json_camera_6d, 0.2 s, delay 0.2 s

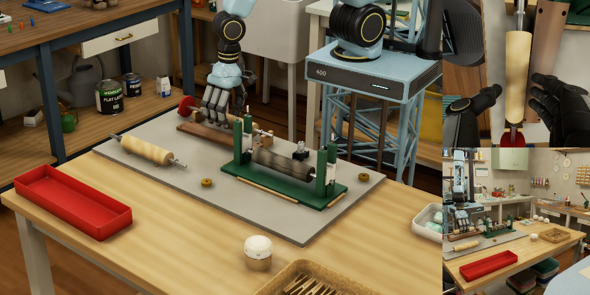R 18 -97 2020, -1 90 43, -65 32 -69, 57, tips 0 -41 176, 30 38 178, 0 39 178, -30 39 178. Base. Camera 936, -2 -88 -47
{"arm": {"position": [0.018, -0.097, 2.020], "rotation": [0.758, 0.290, -0.585, -0.652, 0.316, -0.689], "gripper": 0.057, "thumb": [0.000, -0.041, 0.176], "index": [0.030, 0.038, 0.178], "middle": [0.000, 0.039, 0.178], "ring": [-0.030, 0.039, 0.178]}, "base": [0.000, 0.000, 0.000]}

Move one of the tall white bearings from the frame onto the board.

{"arm": {"position": [0.016, -0.138, 1.999], "rotation": [0.758, 0.290, -0.585, -0.652, 0.366, -0.664], "gripper": 0.057, "thumb": [0.000, -0.041, 0.176], "index": [0.030, 0.039, 0.178], "middle": [0.000, 0.039, 0.178], "ring": [-0.030, 0.039, 0.178]}, "base": [0.000, 0.000, 0.000]}
